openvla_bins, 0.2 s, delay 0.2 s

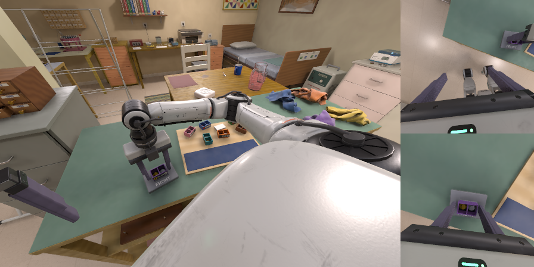R -160 142 509, 0 73 68, 84 -37 40, 70. L -280 181 203, 0 73 68, 66 -51 54, 128. Base. Head -48 43. Camera 495, 0 -73 -68

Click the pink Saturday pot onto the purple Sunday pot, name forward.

128 119 120 128 128 128 139 128 128 128 128 128 128 255 128 128 128 128 128
